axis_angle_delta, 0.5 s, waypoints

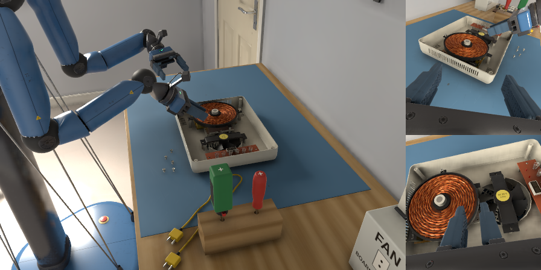R 528 -96 104, 77 -2 -63, -2 -100 0, 23. L 486 179 139, 34 -87 -35, -93 -36 0, 94. Base. Camera 322 -1040 690, 18 80 -57, 97 -24 -3

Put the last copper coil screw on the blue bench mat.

right position: 14.4 5.7 -0.4; rotation: 0.04 0.98 0.18 4.7
left position: 0.0 0.0 0.0
base: 0.0 0.0 0.0
